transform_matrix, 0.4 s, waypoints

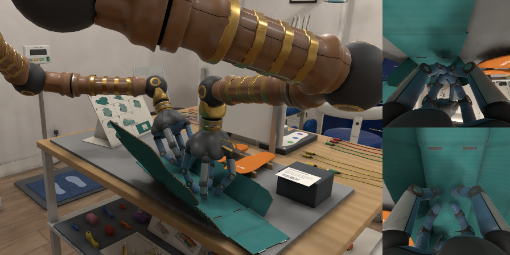R 561 -137 854, -2 1 -100, -45 89 2, 39, tips 0 -29 179, 30 0 179, 0 30 179, -31 -1 179. L 627 7 878, -21 -64 -74, 84 28 -47, 3, tips 0 13 176, 12 1 177, -1 -9 175, -12 2 176. Base. Camera -178 -658 1308, 75 59 -29, 63 -78 3
right matrix: -0.891 -0.453 -0.025 0.561 -0.454 0.891 0.013 -0.137 0.016 0.023 -1.000 0.854; gripper: 0.039; thumb: 0.000 -0.029 0.179; index: 0.030 0.000 0.179; middle: 0.000 0.030 0.179; ring: -0.031 -0.001 0.179
left matrix: -0.507 0.837 -0.206 0.627 0.719 0.279 -0.636 0.007 -0.475 -0.471 -0.743 0.878; gripper: 0.003; thumb: 0.000 0.013 0.176; index: 0.012 0.001 0.177; middle: -0.001 -0.009 0.175; ring: -0.012 0.002 0.176
base: 0.000 0.000 0.000

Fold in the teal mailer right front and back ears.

right matrix: -0.893 -0.448 -0.050 0.561 -0.449 0.893 0.017 -0.140 0.037 0.037 -0.999 0.840; gripper: 0.048; thumb: 0.000 -0.038 0.182; index: 0.029 0.000 0.179; middle: 0.000 0.030 0.178; ring: -0.044 -0.007 0.184
left matrix: -0.505 0.839 -0.203 0.628 0.725 0.285 -0.627 0.022 -0.468 -0.464 -0.752 0.879; gripper: 0.032; thumb: 0.000 0.030 0.178; index: 0.033 0.001 0.180; middle: -0.002 -0.033 0.179; ring: -0.035 0.002 0.180
